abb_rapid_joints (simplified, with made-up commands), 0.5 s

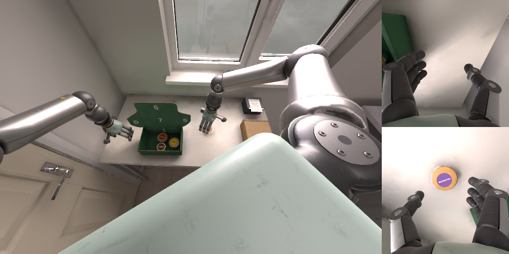R joints 85 62 -117 105 -57 -11 7, 451 -353 74, 4 3 -100, -56 83 0, 91, tips 0 -55 145, 23 53 147, 0 54 147, -23 54 147. L joints 84 18 -111 67 -63 3 18, 624 135 94, 5 -4 -100, 54 84 -1, 79, tips 0 49 145, 23 -48 146, 0 -47 147, -23 -47 147. Torso joints 895. Base. Head -30 58. Camera 116 -37 758, 46 -27 -85, -50 -86 0
T_ROB_R: MoveAbsJ [84.7,61.6,-116.8,105.3,-57.0,-11.0,6.6], v10, fine, tool0;
T_ROB_R: g_MoveTo 90.9;
T_ROB_R: Set_thumb [0.0,-54.6,145.4];
T_ROB_R: Set_index [23.0,53.1,147.2];
T_ROB_R: Set_middle [0.0,54.0,146.9];
T_ROB_R: Set_ring [-23.0,53.6,146.8];
T_ROB_L: MoveAbsJ [84.1,18.5,-110.8,66.5,-63.2,2.7,17.6], v10, fine, tool0;
T_ROB_L: g_MoveTo 78.8;
T_ROB_L: Set_thumb [0.0,49.1,144.9];
T_ROB_L: Set_index [23.0,-47.6,146.2];
T_ROB_L: Set_middle [0.0,-47.5,146.6];
T_ROB_L: Set_ring [-23.0,-47.5,146.8];
Set_torso [895.5];
Set_base [0.0,0.0,0.0];
Set_head [-30.1,57.8];

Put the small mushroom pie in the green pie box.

T_ROB_R: MoveAbsJ [84.2,59.1,-117.1,102.7,-58.9,-10.0,7.1], v30, fine, tool0;
T_ROB_R: g_MoveTo 92.1;
T_ROB_R: Set_thumb [0.0,-54.7,145.2];
T_ROB_R: Set_index [23.0,53.0,147.1];
T_ROB_R: Set_middle [0.0,54.4,146.9];
T_ROB_R: Set_ring [-23.0,54.4,146.7];
T_ROB_L: g_MoveTo 79.5;
T_ROB_L: Set_thumb [0.0,49.2,144.8];
T_ROB_L: Set_index [23.0,-48.0,146.2];
T_ROB_L: Set_middle [0.0,-47.8,146.6];
T_ROB_L: Set_ring [-23.0,-47.8,146.8];
